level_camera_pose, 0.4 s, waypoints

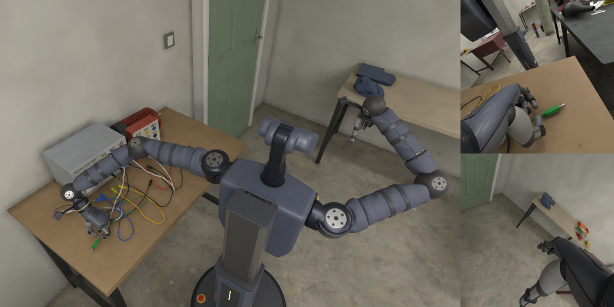R 569 711 930, 0 100 0, 49 0 87, 96, tips 15 -12 123, 21 106 124, 4 106 125, -13 107 122, -28 104 102. L -471 1089 629, -5 98 -21, -97 0 23, 6, tips 18 -32 106, 18 -62 108, 6 -44 75, -10 -40 66, -21 -39 60. Base. Camera 1107, 4 68 73, 100 -7 0
R642678482500600500549500587096t500500500i500500500m500500500r500500500l500500500 L382772407495598479403500523006t500500500i500500500m500500500r500500500l500500500 B500500500

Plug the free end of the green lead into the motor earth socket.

L381778405495598481403500523006t500500501
